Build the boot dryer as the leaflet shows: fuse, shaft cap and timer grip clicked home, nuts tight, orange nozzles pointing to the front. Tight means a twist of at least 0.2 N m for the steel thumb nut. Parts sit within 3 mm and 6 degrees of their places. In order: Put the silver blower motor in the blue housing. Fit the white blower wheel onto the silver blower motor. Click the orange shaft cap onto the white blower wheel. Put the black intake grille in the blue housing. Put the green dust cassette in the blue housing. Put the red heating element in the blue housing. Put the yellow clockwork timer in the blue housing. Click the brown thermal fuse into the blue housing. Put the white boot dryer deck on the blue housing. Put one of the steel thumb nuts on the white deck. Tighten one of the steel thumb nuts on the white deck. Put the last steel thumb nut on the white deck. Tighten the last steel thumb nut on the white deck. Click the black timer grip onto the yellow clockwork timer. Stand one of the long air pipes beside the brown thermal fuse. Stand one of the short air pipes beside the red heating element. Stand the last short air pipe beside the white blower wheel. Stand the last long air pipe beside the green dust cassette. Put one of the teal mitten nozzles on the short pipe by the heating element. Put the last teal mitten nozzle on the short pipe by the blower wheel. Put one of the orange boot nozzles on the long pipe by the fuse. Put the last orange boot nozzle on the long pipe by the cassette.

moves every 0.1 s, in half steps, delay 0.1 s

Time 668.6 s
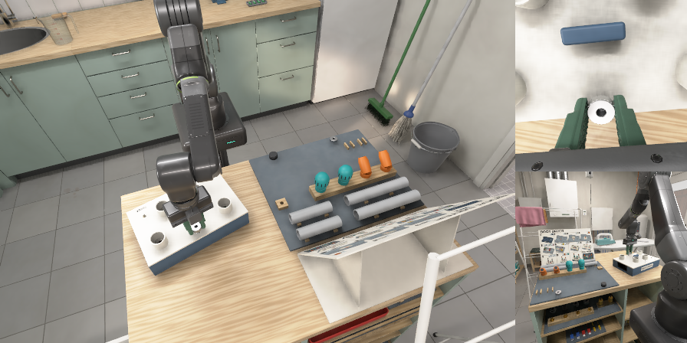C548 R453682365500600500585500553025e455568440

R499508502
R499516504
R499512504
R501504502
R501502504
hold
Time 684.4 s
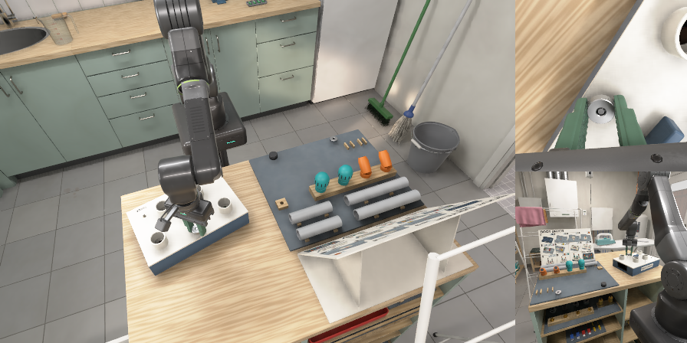C548 R453684365500600500411500545026e456569439

R501500502501612498500
R501500502500612500500
R501500502500612500500
R501500502500612500500
R501500502501612498500
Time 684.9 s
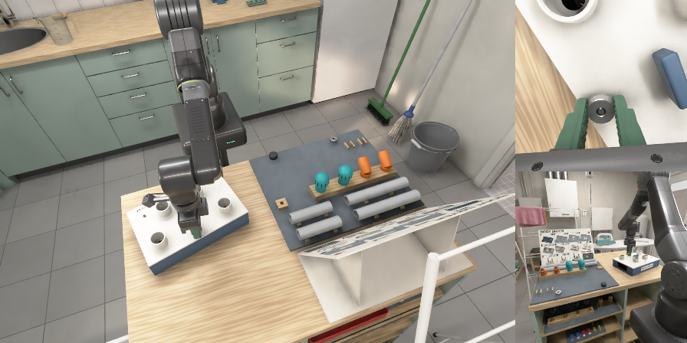C548 R453684365500600500494500600026e456569439

R501500502499612498500
R501500502500612500500
R501500502500612500500
R501500502500612500500
R501500502498614499500
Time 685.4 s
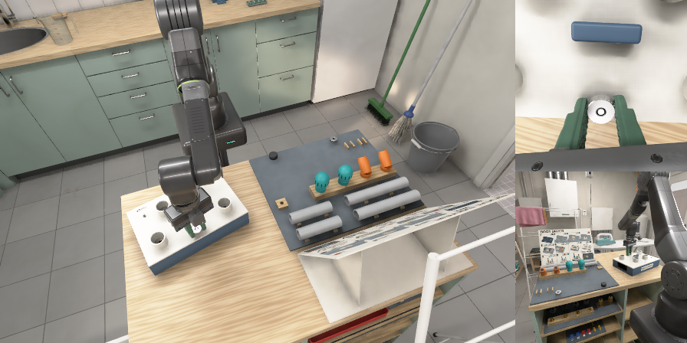C548 R453685365500600500583500556026e456570439

R501500502498614499500
R501500502500612500500
R501500502501612498500
R501500502501612498500
R501500502498612499500
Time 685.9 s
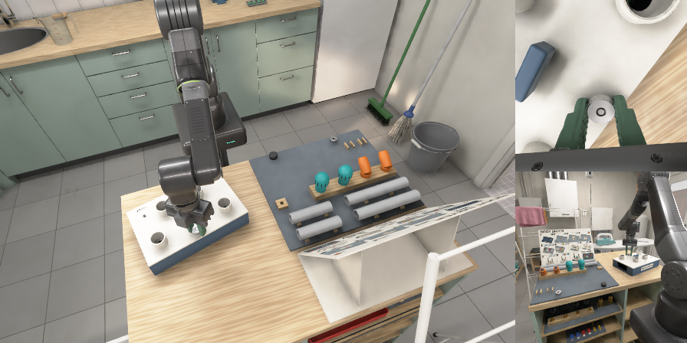C548 R453685365500600500590500456026e456570439

R501500502498612499500
R501500502501612498500
R501500502501612498500
R501500502498612499500
R501500502498612499500
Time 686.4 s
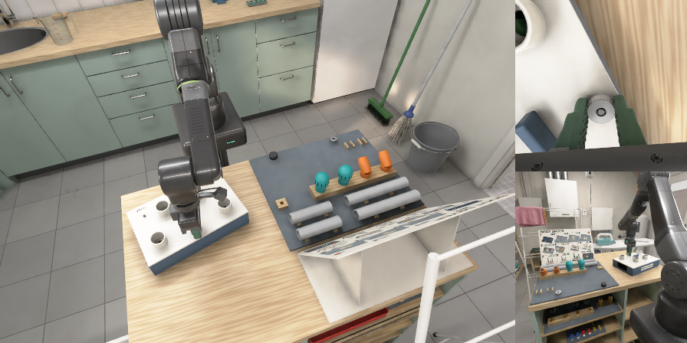C548 R453685365500600500507500400026e456570439

R501500502500612500500
R501500502501612498500
R501500502498612499500
R501500502500606500510
R501500502500566500500
